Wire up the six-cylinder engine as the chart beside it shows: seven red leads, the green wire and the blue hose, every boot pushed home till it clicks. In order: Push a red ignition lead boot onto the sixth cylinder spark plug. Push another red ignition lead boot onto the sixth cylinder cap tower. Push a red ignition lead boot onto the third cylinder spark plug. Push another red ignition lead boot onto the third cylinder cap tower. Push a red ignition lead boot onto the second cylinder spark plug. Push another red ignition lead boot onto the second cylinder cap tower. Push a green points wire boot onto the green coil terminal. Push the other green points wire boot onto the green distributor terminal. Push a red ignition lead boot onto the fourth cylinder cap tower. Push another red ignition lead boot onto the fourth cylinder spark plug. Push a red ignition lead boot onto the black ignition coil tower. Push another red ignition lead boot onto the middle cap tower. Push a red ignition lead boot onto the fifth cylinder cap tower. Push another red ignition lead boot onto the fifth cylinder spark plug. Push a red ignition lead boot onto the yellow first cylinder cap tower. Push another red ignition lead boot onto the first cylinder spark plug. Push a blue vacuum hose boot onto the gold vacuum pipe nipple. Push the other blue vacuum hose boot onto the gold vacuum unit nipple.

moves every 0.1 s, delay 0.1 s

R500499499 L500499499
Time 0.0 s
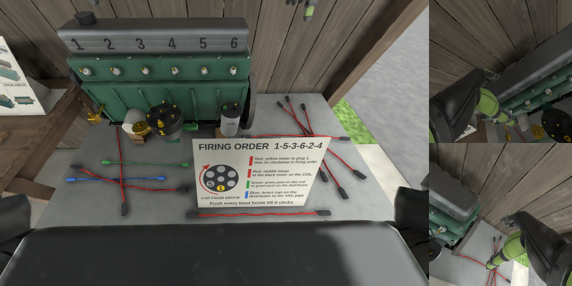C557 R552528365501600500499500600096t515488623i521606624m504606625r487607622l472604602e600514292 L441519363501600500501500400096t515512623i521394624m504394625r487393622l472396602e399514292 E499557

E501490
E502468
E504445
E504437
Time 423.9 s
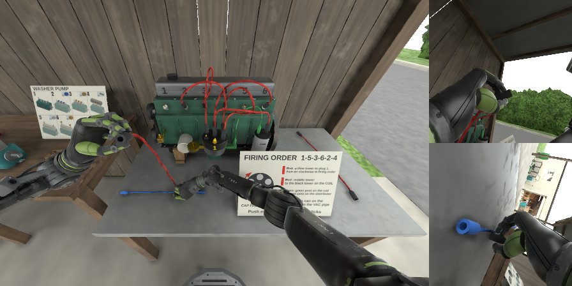C541 R458663347430550551450517415024t515527624i524567625m506566625r490540566l479539560e549603295 L451547310599496486497586450014t515468624i523440626m506439625r490457556l478458551e366562244 E500541

Rt500504500i500495500m500495500
Rt500504500i500495500m500495500
Rt500504500i500495500m500495500
Rt500499500i500495500m500500499
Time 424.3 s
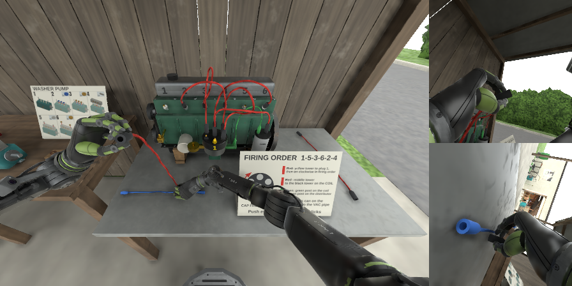C541 R458663347430550551450517415015t515531624i524560626m506561626r490540566l479539560e549603295 L451547310599496486497586450014t515468624i523440626m506439625r490457556l478458551e366562244 E500541

Ri500494500
Ri500494500
Rt500502500i500497500 Lt502480493m500510495
Rt500506499i499499499m500498500r500500498l500500498
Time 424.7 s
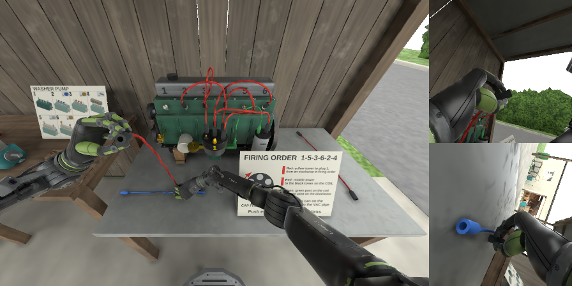C541 R458663347430550551450517415013t515530625i524554626m506561625r490540566l479539560e549603295 L451547310599496486497586450014t515468624i523440626m506439625r490457556l478458551e366562244 E500541

Rt500506499m500497500r500500497l501500497
Rt500505500i500498500m500496500r499500500l501500500
Rt500504500m500496500r500500501l500500501
Rm500496500
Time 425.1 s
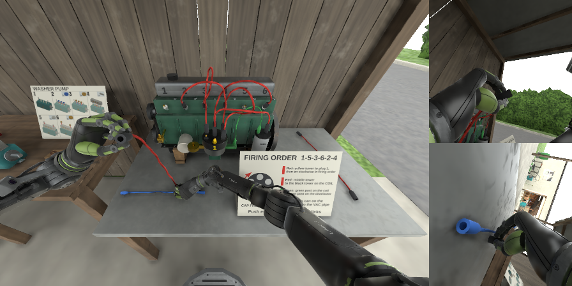C541 R458663347430550551450517415005t515536624i523552625m506558625r490540564l479539558e549603295 L451547310599496486497586450014t515469624i523440626m506440625r490457556l478458551e366562244 E500541

Rt500504500m500496500
Rt500504500m500495500
Rt500504500m500496500
Rt500501500i500499500m500499500
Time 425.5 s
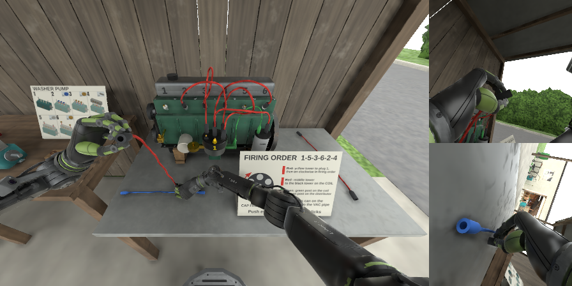C541 R458663347430550551450517415000t515540624i524551626m506553625r490540566l478539559e549603295 L451547310599496486497586450014t516469624i523440626m506440625r490457556l478458551e366562244 E500541

Rt500504499i499497499m500499499r500501499l501501499
Ri499497499m500498499r500500497l501501498
Rl501500497
Rt500504499r500500497l500500498
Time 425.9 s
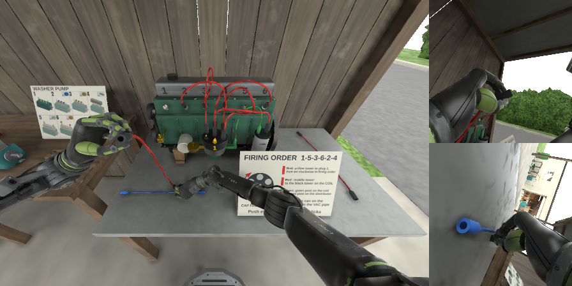C541 R458663347430550551450517415000t515541624i523550626m507551625r490540564l479540558e549603295 L451547310599496486497586450014t516469624i523440626m506440625r490457556l478458551e366562244 E500541

Rl500500498
hold
Rr500501499
hold
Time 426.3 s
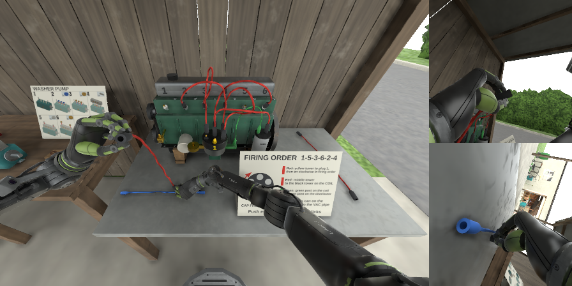C541 R458663347430550551450517415000t515541624i523550626m507551625r490540562l479540556e549603295 L451547310599496486497586450014t516469624i523440626m506440625r490457556l478458551e366562244 E500541

hold
hold
hold
hold
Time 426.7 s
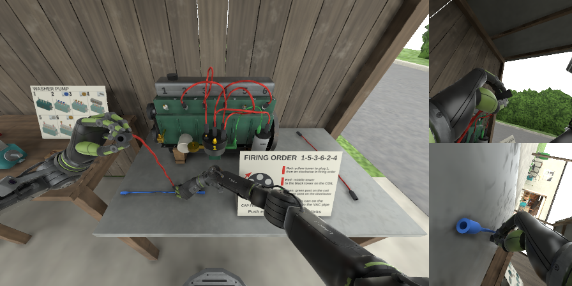C541 R458663347430550551450517415000t515541624i523550626m507551625r490541561l479540555e549603295 L451547310599496486497586450014t516469624i523440626m506440625r490457556l478458551e366562244 E500541

hold
hold
hold
Rl500501500
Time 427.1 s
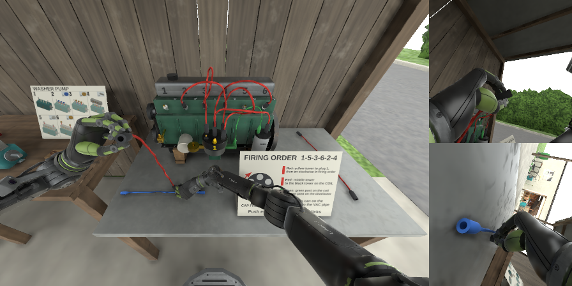C541 R458663347430550551450517415000t515541624i523550626m507551625r490541561l479540555e549603295 L451547310599496486497586450014t516469624i523440626m506440625r490457556l478458551e366562244 E500541

Rt500498499i500503500m500504500r499500501l500500501
Rt500489500i502513501m500513501r500500502l500500502 Lt500480493m499508496
Rt500482500i501515499m501519500r500500502l500498503
Ri500519500m500516500r500500502
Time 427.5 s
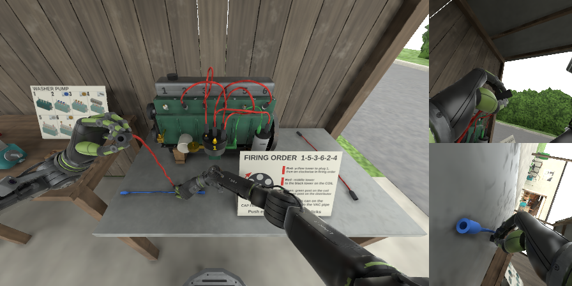C541 R458663347430550551450517415002t515538624i524554626m507556625r490541562l479540556e549603295 L451547310599496486497586450014t516469624i523440626m506440625r490457556l478458551e366562244 E500541

Rt500490500i499511500r500500502l500500502
Rt500496500r500500502
Ri500501500
Rr500499501
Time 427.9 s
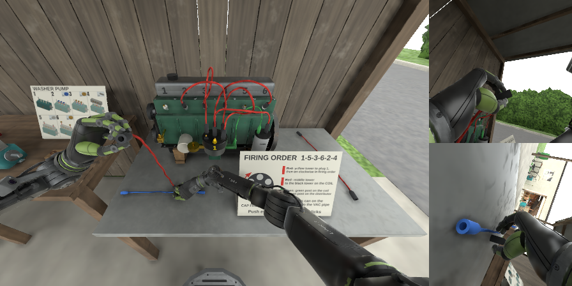C541 R458663347430550551450517415034t515523624i524571626m507572625r490541565l478539559e549603295 L451547310599496486497586450014t515469624i523440626m505439625r490457556l478458551e366562244 E500541

Rr500499501
hold
hold
R501498499
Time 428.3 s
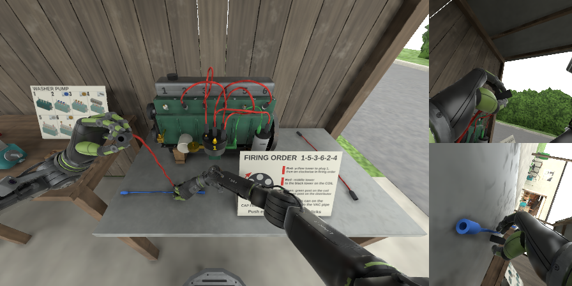C541 R458663347430550551450517415035t515522624i524571626m507572625r490540566l478539559e549603295 L451547310599496486497586450014t515469624i523440626m505439625r490457556l478458551e366562244 E500541

R506495496
R512491492
R519487489
R524483488
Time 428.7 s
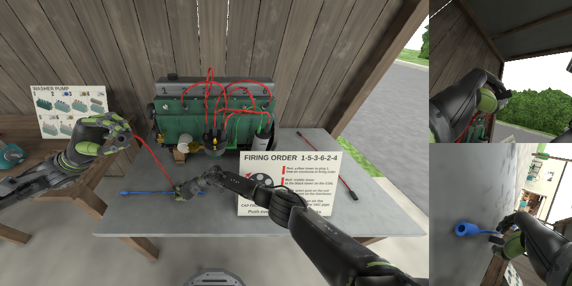C541 R460661346430550551450518415035t515522624i524571626m507572625r490540566l478539559e555603295 L451547310599496486497586450014t515469624i523440626m505439625r490457556l478458551e367562244 E500541

R527482490
R527482494
R521486498
R515490500
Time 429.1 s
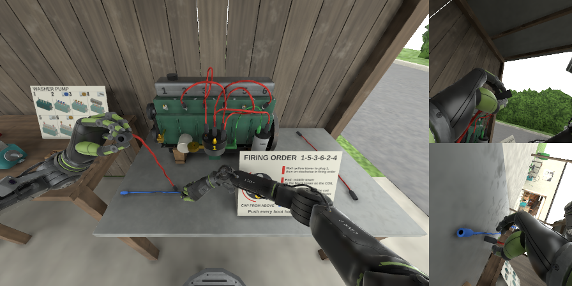C541 R470654342431550552450518415035t515522624i524571626m507572625r490540566l478539559e570601295 L451547310599496486497586450014t515469624i523440626m505439625r490457556l478458551e366562244 E500541

R508495501
hold
hold
R501499499
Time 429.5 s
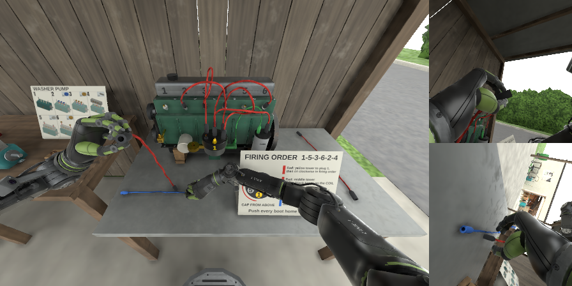C541 R474651342430550551450518415035t515522624i524571626m507572625r490540566l478539559e574599295 L450547310599496486497586450014t515469624i523441626m505439625r490457556l478458551e366562244 E500541

hold
hold
hold
hold
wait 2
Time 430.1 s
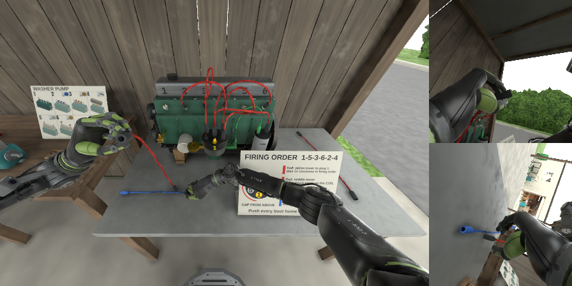C541 R474651342430550551450517415035t515522624i524571626m507572625r490540566l478539559e574599295 L451547310599496486497586450014t515469624i523441626m505439625r490457556l478458551e366562244 E500541

hold
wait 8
Li498512495m501508497
hold
hold
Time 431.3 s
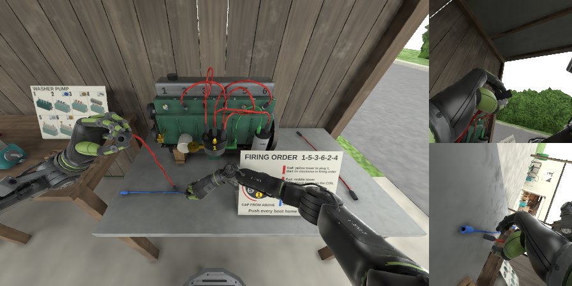C541 R475651342430550551450517415035t515522624i524571626m507572625r490540566l478539559e574599295 L451547310599496486497586450014t514469624i523441625m506439625r490457556l478458551e366562244 E500541

hold
hold
R491502496503503500500
R480505493505507501500
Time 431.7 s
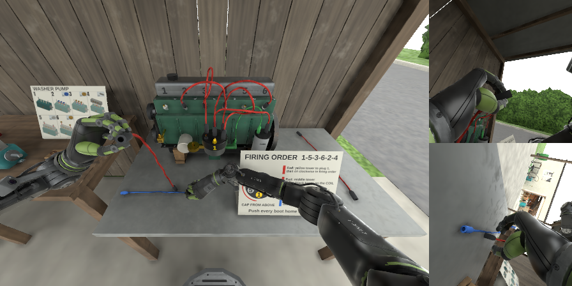C541 R474652343431550552450518416035t515522624i524571626m507572625r490540566l478539559e574599295 L451547310599496486497586450014t514469624i523441625m507439625r490457556l478458551e366562244 E500541

R470510492505509503500
R466515496505509505500
R470517503503507505500 Lt503479493
R477515510502505505500
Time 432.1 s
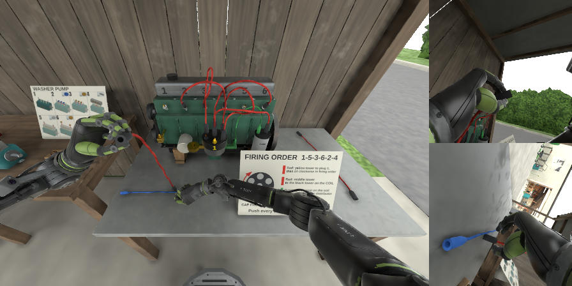C541 R461657341435543563439521424035t515522624i524571626m507572625r490540566l478539559e567604293 L450547310599496486497586450014t514469624i523441625m507439625r490457556l478458551e366562244 E500541

R484511512
R488508510
R491504509
R493504507
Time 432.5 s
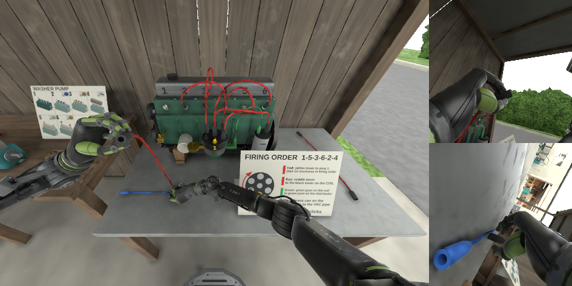C541 R454662346436540566436520426035t515522624i524571626m507572625r490540566l478539559e555609290 L451547310599496486497586450014t515469624i523441625m507439625r490457556l478458551e366562244 E500541

R496502505
R498501502
R499499500
hold
